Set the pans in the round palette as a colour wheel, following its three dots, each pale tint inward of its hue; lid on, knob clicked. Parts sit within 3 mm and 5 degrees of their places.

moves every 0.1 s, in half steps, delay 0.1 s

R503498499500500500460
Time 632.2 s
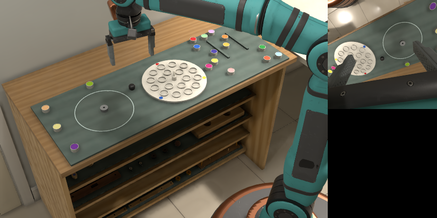C544 R477708522500600500407500462110

R511500505500500500460
R523506516500500500460
R548516534500500500460
R570528552500500500470
R590536566
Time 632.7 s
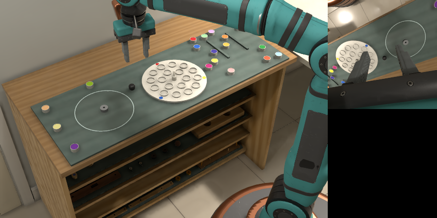C544 R481710525500600500407500462041

R598540572
R601542576
R603544576
R603544576
R603546576
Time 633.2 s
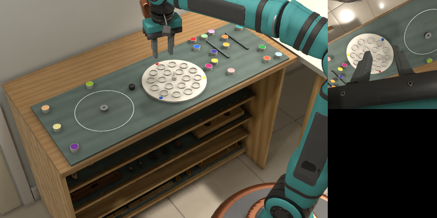C544 R502719541500600499407500462040

R601546576
R601548576
R599550575
R599550575
R599554575
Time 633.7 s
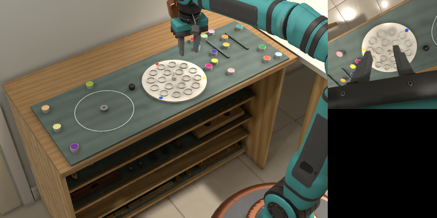C544 R523730558500600499407499462040

R598554574
R598558574
R596560573
R595566570
R593568569
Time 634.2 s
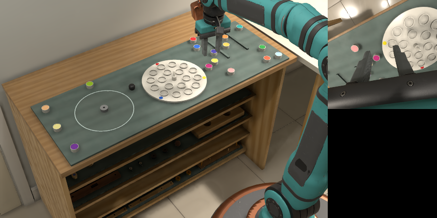C544 R543742574500600499407499462040

R590574566
R584580565
R571586554
R555588542
R536578526
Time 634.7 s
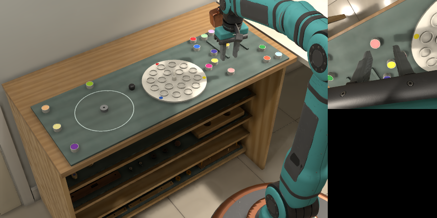C544 R560759587500600499407499463040

R518562513
R507538503
R503518499502500501500
hold
hold
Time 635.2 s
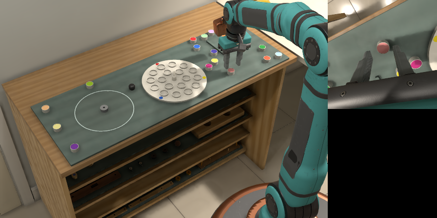C544 R564770590500600500407500462040

hold
hold
hold
R499496497
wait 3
R497512501
R496526503
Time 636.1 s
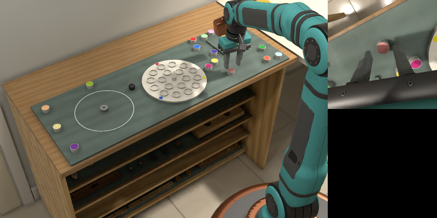C544 R564770590500600500407500462040

R497534501
R500530500
R501520498
R501514498
hold
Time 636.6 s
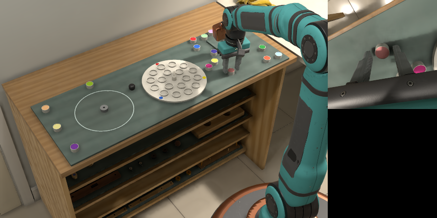C544 R563776590500600500407500462040

hold
hold
R501498498500500500479
hold
hold
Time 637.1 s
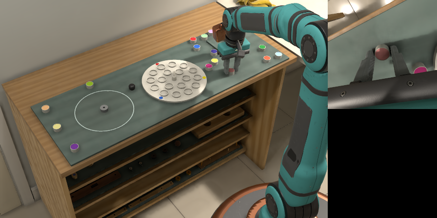C544 R563777590500600500407500462026

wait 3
R498480499500500500490
R494464499
R468442498
R437436496
R403442498
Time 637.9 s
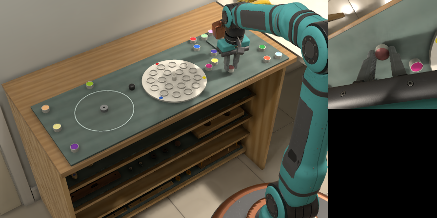C544 R562772590500600500407500462025

R384456497
R375474497
R371484495
R371492495
R370496497
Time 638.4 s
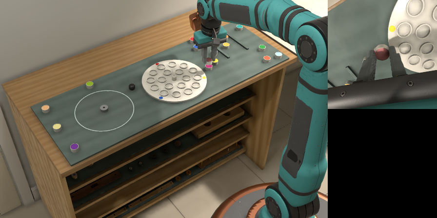C544 R539763590500600500407500462025

R370500497
R371504495
R382510496
R400518496
R434524499
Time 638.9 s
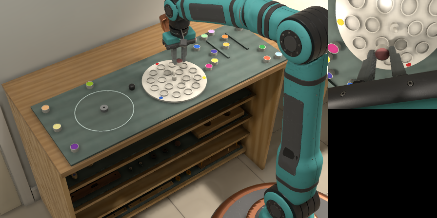C544 R511764589501600500407500462025

R467526500
R489518499
hold
hold
hold
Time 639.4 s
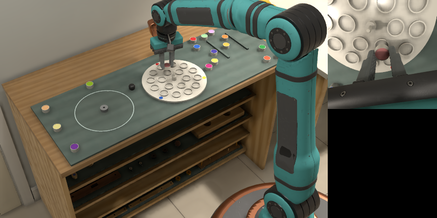C544 R502769589500600500407500462025

hold
hold
R503498499
R504498500
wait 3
R501508498
R502520496
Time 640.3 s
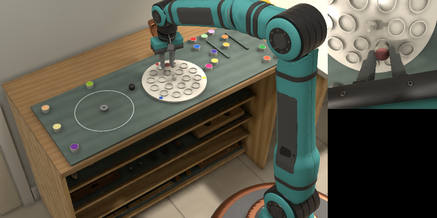C544 R503769589500600500407500462025

R502526496
R504522497
R503514499
R503510499
hold
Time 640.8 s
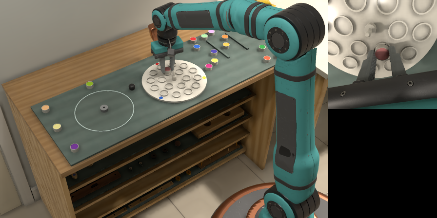C544 R503773589500600500407500462025

hold
hold
hold
R503498499500500500510
R503498499500500500508
hold
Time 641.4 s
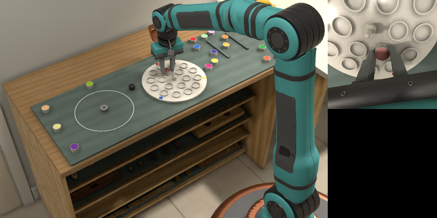C544 R503774589500600500407500462035

hold
R498488499
R497470496
R477456489
R442452474
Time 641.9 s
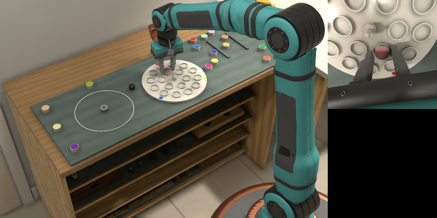C544 R502773589500600500407500462033

R405460458
R383472448
R376484444500500500507
R374492444
R374496444
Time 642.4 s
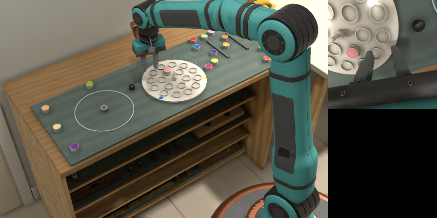C544 R484765581500600500407500462037

R374496444
R374498444
R374498444
R374498444
R374498444
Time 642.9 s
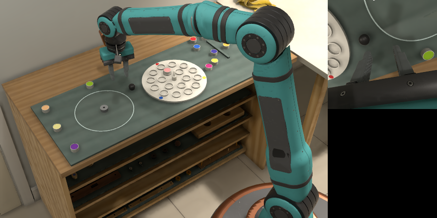C544 R457765569500600500407501462040

R374498444
R374498444
R374496444
R374496444
R374498444
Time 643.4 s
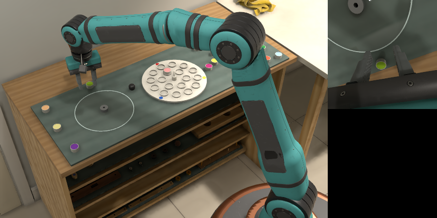C544 R429765556500600500407500462040

R376500444
R381502447
R390506451
R413512460
R446522474
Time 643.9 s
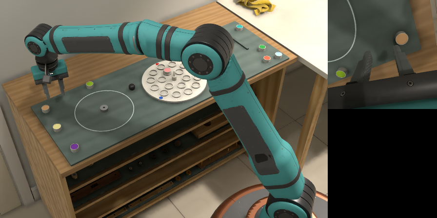C544 R403766545500600500407500462040

R476520486
R494512495
hold
hold
hold
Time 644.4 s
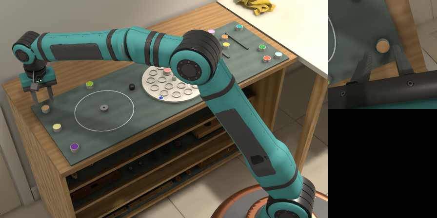C544 R395770541500600500407500462040

hold
R500510500
R499524497
R499532497
R501530498
R503520499
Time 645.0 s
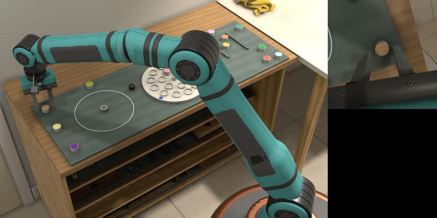C544 R395773541500600500407500462040

R503510499
R503502499
hold
R503498499500500500479
hold
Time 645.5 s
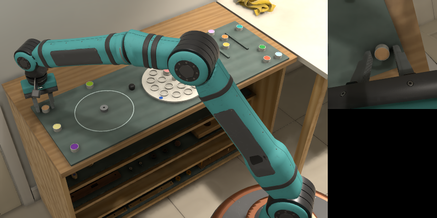C544 R395777541500600500407500462040

hold
hold
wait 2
R503476499500500500490
R510454503
R538432514
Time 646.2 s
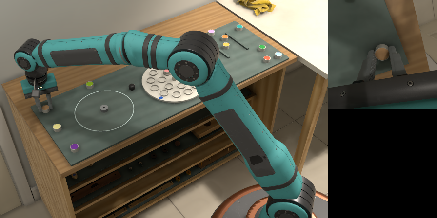C544 R395776541500600500407500462025

R572424526
R603434539
R619450544
R628472548
R631484550
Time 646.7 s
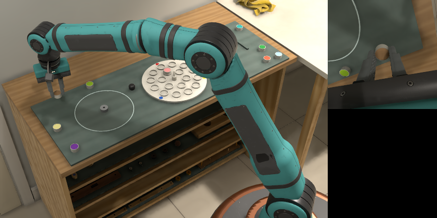C544 R410763547500600500407500463025

R633492551
R635494552
R633496551
R635496552
R633496551
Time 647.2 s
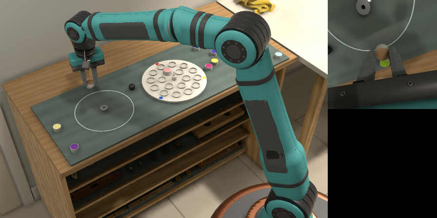C544 R437762559500600500407499462025

R633496551
R633498551
R636498550
R636498550
R633496551
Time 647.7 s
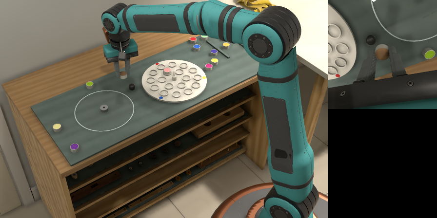C544 R466762570500600500407499462025

R633496551
R633496551
R633500551
R631502550
R621512548
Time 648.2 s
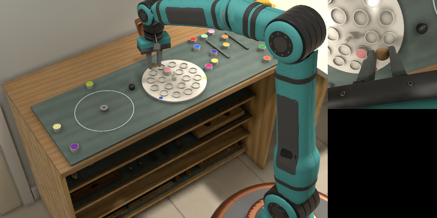C544 R494762581500600500407499462025

R607522541
R575532529
R541534516
R515524505
hold
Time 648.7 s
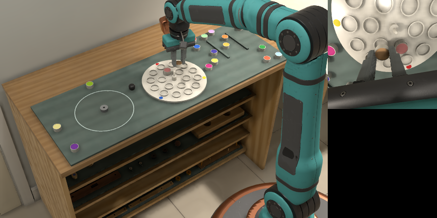C544 R514767589500600500407500462025

hold
hold
R500510500
R500522500
R500526500
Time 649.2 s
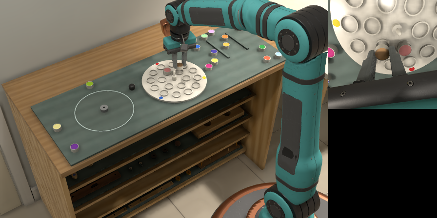C544 R514770590500600500407500462025

R501522498
R501514498
R501510498
R503506499
hold
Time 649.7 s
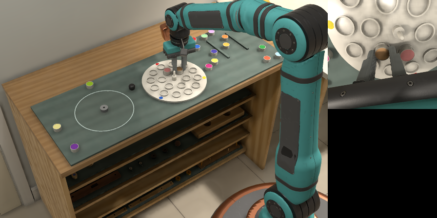C544 R514774590500600500407500462025

hold
R501498498500500500510
R501498498500500500508
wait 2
R501494498
R501478498
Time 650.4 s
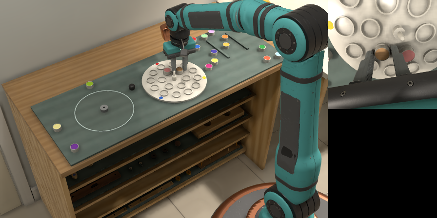C544 R514774590500600500407500462033

R495456496
R472432480
R443420461
R415428441
R397446428500500500507
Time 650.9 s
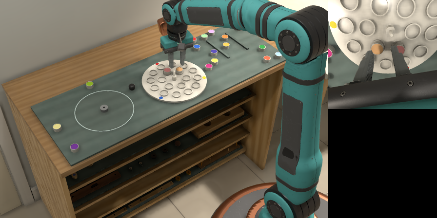C544 R510765587500600500407500463033

R387468421
R384482419
R382492418
R382496418
R382498418
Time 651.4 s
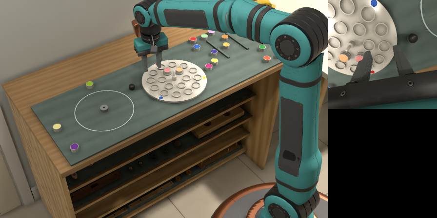C544 R487758571501600501407501463040

R382498418
R382498418
R382498418
R382498418
R382500418
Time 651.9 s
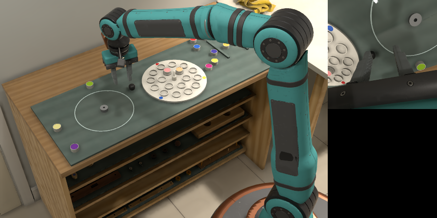C544 R461758554501600501407501462040

R382498418
R382500418
R382498418
R382500418
R382504418
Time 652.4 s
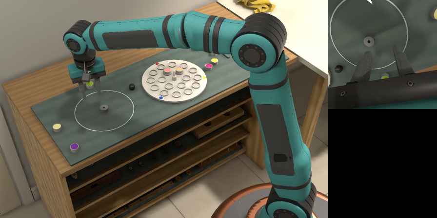C544 R436758536501600501407501462040

R385514420
R400534432
R419552443
R450558465
R476550482
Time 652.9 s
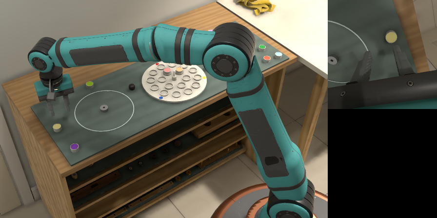C544 R412763520501600500407501462040

R495530493
hold
hold
hold
R502512501
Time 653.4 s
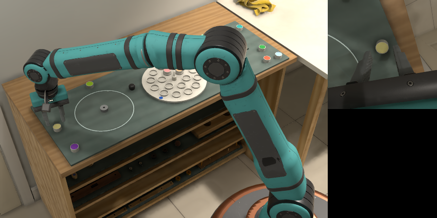C544 R409770518500600500407500463040

R503526499
R503534499
R503528499
R503520499
R503512499
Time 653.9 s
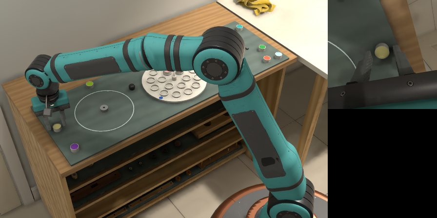C544 R409775518500600500407500463040

hold
hold
hold
R503496499500500500479
hold
hold
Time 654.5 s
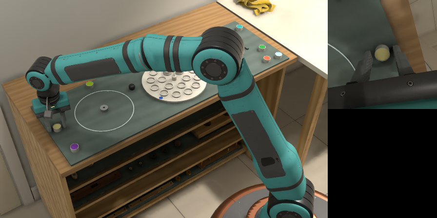C544 R409777518500600500407500463032

hold
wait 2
R503476499500500500490
R507454503
R531426515
R560414531
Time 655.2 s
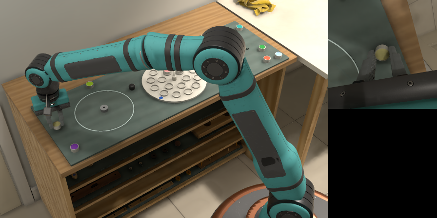C544 R410773518500600500407500463026

R591420546
R610436558
R620460565
R625478567
R628490566
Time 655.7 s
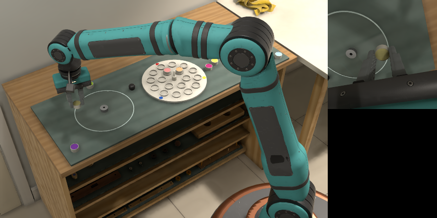C544 R430759529500600500407500463025

R630494567
R630496567
R629496569
R627498568
R627498568
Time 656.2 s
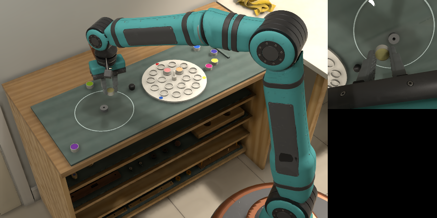C544 R457759544500600499407500463025

R627498568
R629496569
R629496569
R629496569
R629496569
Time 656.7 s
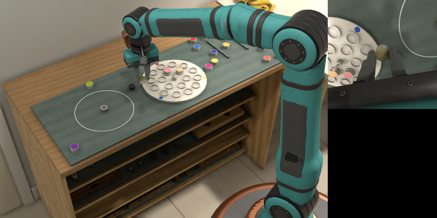C544 R483759559500600499407500463025

R629500569
R629502569
R625510567
R613524561
R595540551
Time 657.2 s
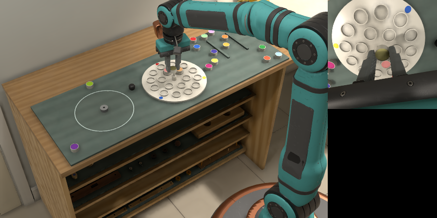C544 R510760574500600499407500463025

R564548533
R533544518
R513528506
hold
hold
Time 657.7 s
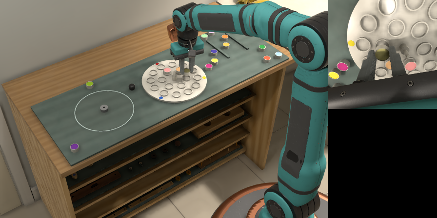C544 R521769580500600500407500463025

R501498498
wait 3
R501510498
R499522497
R499526497
R498522499
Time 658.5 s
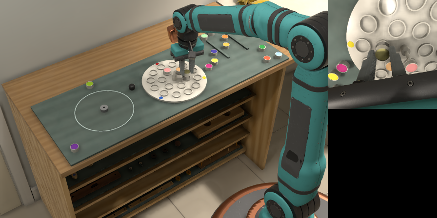C544 R521770580500600500407500463025

R500514500
R501510498
R501508498
R501504498
hold
